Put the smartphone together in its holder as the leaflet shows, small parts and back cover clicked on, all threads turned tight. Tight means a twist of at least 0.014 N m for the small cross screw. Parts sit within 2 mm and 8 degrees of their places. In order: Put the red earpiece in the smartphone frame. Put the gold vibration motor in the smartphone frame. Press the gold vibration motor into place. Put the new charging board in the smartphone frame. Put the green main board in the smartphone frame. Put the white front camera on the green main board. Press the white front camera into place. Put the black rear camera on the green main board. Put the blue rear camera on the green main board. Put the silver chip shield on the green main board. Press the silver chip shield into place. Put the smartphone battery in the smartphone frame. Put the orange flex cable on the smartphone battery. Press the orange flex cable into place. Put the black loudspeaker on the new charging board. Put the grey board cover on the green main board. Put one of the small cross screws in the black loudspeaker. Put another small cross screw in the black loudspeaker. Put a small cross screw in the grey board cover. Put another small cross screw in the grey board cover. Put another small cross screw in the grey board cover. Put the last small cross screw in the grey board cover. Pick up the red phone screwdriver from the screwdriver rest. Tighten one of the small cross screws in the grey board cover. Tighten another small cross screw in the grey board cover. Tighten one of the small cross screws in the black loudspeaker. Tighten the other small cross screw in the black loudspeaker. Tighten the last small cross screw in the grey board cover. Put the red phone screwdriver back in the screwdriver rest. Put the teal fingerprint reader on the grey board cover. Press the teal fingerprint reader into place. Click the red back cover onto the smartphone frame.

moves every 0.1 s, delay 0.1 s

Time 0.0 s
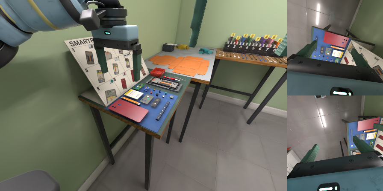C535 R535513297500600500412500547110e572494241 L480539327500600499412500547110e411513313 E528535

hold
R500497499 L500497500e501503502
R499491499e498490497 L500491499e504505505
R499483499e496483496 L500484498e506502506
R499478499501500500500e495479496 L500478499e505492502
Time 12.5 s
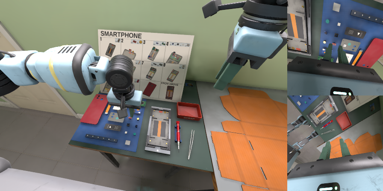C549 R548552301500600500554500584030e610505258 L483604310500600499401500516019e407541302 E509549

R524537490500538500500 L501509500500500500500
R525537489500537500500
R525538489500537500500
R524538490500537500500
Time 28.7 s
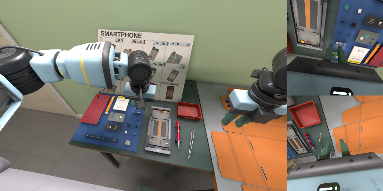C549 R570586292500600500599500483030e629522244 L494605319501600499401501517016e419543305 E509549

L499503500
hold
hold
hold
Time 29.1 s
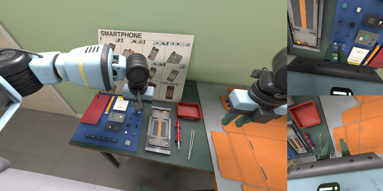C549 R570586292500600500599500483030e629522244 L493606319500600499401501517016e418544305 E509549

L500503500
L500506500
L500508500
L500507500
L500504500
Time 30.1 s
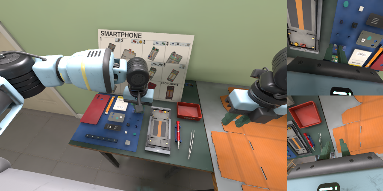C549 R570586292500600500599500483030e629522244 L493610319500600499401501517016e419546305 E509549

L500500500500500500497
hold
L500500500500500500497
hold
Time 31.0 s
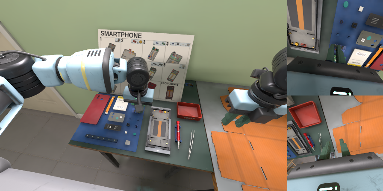C549 R570586292500600500599500483030e629522244 L493609319500600499401501517008e418546305 E509549

L505486491
L512490478
L518496465e514495502
L522500459e520496503
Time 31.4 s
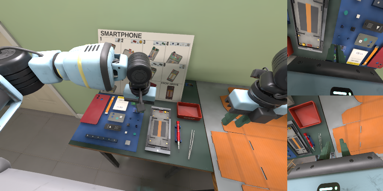C549 R570586292500600500599500483030e629522244 L497604312500600499401500517008e422543306 E509549

L524500457
L523500456
L521500459
L517501468
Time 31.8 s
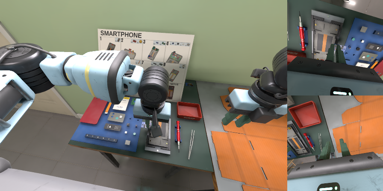C549 R570586292500600500599500483030e629522244 L506603295500600499401500517008e430542306 E509549

L512502477
L507505486
L504509493
hold
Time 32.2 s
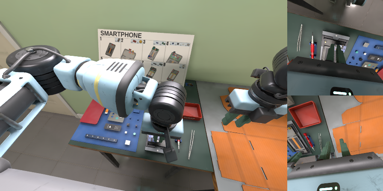C549 R570586292500600500599500483030e629522244 L511604285500600499401500517008e438544307 E509549

L500502499
L500500500
hold
hold
hold
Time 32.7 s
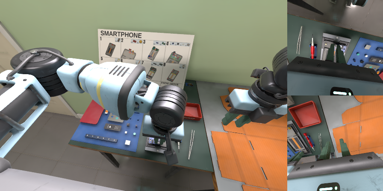C549 R570586292500600500599500483030e629522244 L512606284500600499401500517008e438545306 E509549

L500503500500499500500
L500505500
L500506500
L500505500
hold
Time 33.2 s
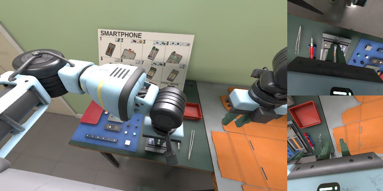C549 R570586292500600500599500483030e629522244 L512608284500600499401500516008e438546306 E509549

L500501500499499500500
Le500496500
L500501500500500500500
hold
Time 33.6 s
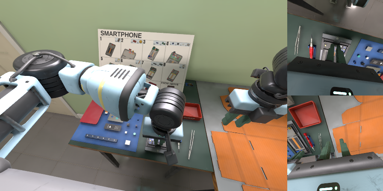C549 R570586292500600500599500483030e629522244 L512608284500600498401500515008e438546306 E509549

hold
L500501500500500500505
hold
hold
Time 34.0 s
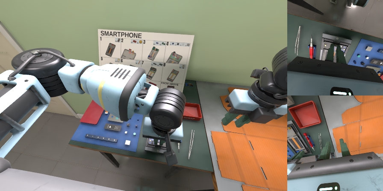C549 R570586292500600500599500483030e629522244 L512608284500600499401500515013e438545306 E509549

hold
L500498500
L500493500
L500492500
L500495500
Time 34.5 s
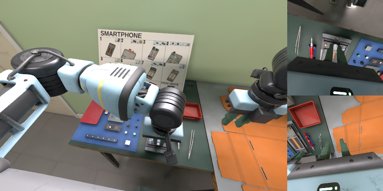C549 R570586292500600500599500483030e629522244 L512607284500600499401500515013e438544306 E509549

hold
hold
hold
L499496503500502500524
L498492506500506500500
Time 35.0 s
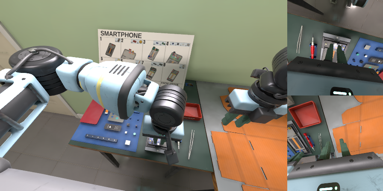C549 R570586292500600500599500483030e629522244 L512606284500600499401500515013e438544306 E509549

L495494514500513500500
L491497522500521500500
L487499531500529500500
L485500536500535500500
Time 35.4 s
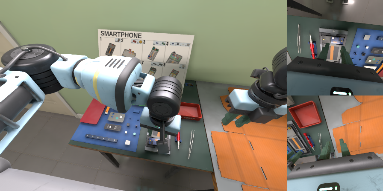C549 R570586292500600500599500483030e629522244 L509603292500600499408501539037e432543307 E509549

L484500539500538500500
L484500540500538500500e484497499
L483500540500538500500
L483500539501539500500
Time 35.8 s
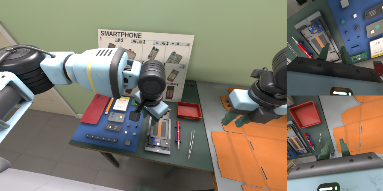C549 R570586292500600500599500483030e629522244 L503603306500600498437502578037e426543306 E509549

L484500539501539500500
L484500538501538500500
L486501533500534500500e495499499
L489504526500527500500e499499500
